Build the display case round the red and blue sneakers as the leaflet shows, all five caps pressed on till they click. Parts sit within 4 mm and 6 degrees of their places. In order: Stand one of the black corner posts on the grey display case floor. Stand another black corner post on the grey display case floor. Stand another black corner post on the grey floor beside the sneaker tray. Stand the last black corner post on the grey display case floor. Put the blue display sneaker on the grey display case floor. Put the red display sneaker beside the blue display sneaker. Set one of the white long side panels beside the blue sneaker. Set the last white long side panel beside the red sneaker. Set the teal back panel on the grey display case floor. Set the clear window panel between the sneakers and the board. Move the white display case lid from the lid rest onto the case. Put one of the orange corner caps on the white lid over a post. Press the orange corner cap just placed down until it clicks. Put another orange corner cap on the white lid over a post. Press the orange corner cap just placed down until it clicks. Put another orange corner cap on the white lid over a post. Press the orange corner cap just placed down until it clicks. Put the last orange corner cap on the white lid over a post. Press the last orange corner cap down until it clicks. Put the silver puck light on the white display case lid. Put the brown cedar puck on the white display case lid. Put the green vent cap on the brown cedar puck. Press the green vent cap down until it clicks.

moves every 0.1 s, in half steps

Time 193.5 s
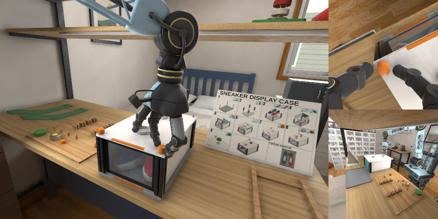C518 R501552351497600505444494583032t500471675i530612667m500527678r470610668e398449314

Ri500511491r500513490
R500494500i500509493r500511492
R500482500i500505496
R500474500
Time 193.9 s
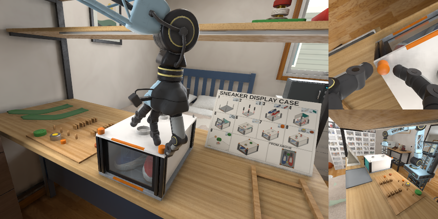C518 R501551351497600505444494583032t500471675i530625657m500527678r470624658e398449314

R500474500r500501499
R493482510i500502498r500502498
R483490525
R477500533
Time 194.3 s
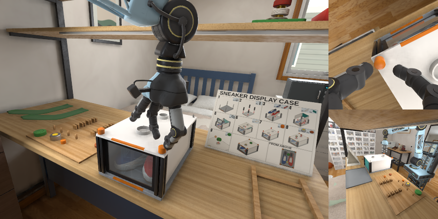C518 R500547353497600505444494583032t500471675i530622659m500527678r470622659e396449313

R480510528r500503497
R489520516
R494526508
R497536505
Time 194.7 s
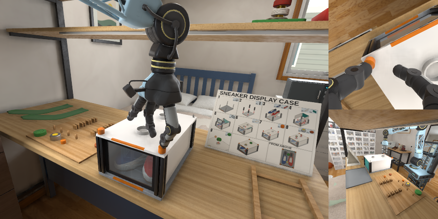C518 R498548357498600504444496583034t500469675i530623659m500527678r470622659e395449313

R497544505t500503501
R495546507t500503502
R494544508
Rt500503503
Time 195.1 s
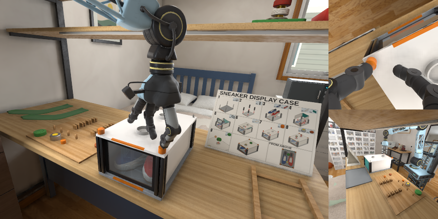C518 R498549356501600502445499583033t500470674i530623659m500527678r470622659e395449313

hold
R493534507t500503503
R494518508
R497502505t500504503
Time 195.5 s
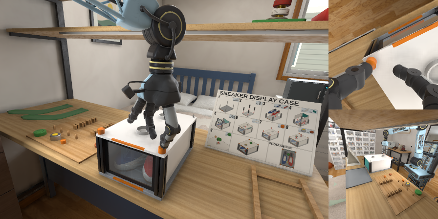C518 R498549357501600501444500583034t500469676i530623659m500527678r470622659e395449313

R502490497
R508488486t500507501
R513492478t500505499
R514496480t500500498
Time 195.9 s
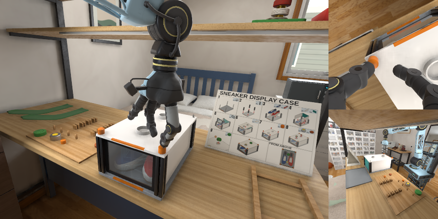C518 R499547355498600504444495583029t500474678i530623659m500527678r470622659e396449312

R508500489t500498498
R502500497
Rt500498499
hold
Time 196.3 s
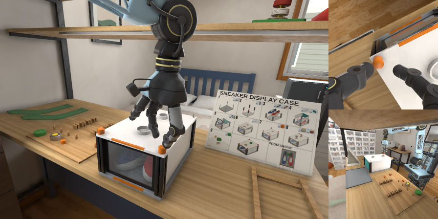C518 R500546353497600505444494583031t500472676i530623659m500527678r470622659e396449313

R498498503
R484488513499502502500
R466478527498504503500
R441482546497506505500
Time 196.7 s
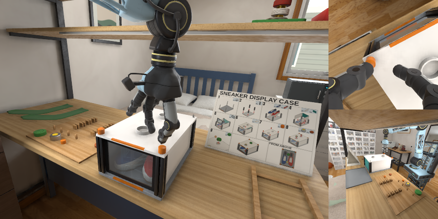C518 R497544356496600504445494584032t500471676i530623659m500527678r470622659e395448312

R422494562495508507500
R411504572493508510500
R409510573492508511500
R411512572492508511500
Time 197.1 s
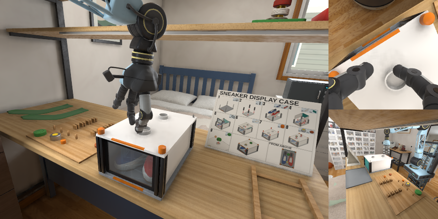C518 R478545371490600499451496587032t500471676i530623659m500527678r470622659e391448310

R409512570494508513500
R409512570494510513500
R411514572491510516500
R410516569489510519500
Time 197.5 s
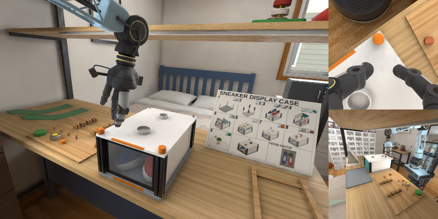C518 R459547386481598495458497591032t500471676i530623659m500527678r470622659e390448314

R410522566488510524500
R409530560490512525500
R410540554490514525500
R409548549491516523500
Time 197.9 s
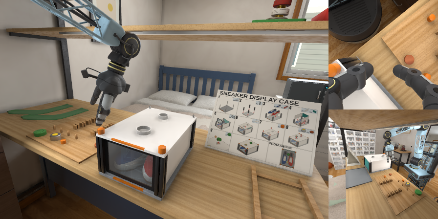C518 R441553398465593489466498594032t500471676i530623659m500527678r470622659e392450323

R409554546493516520500e501510544
R409556543495516518500
R410556544496516517500
R411556543497516515500
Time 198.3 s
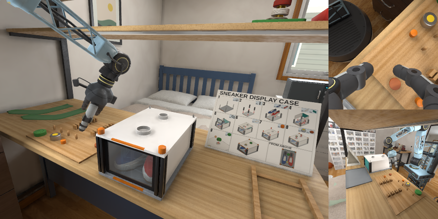C518 R424563406455589489475499597032t500471676i530623659m500527678r470622659e392452331

R411556543498514513500
R410556542499514512500
R411558543499514512500
R414554542500516510500
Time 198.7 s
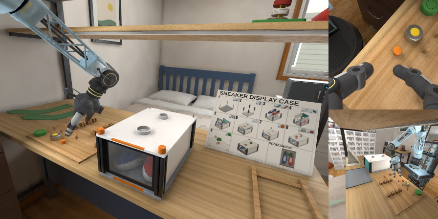C518 R403576417446584493486500599032t500471676i530623659m500527678r470622659e391454338

R421550540501514508500
R437540531503512507500
R458528522501508506500
R479514512
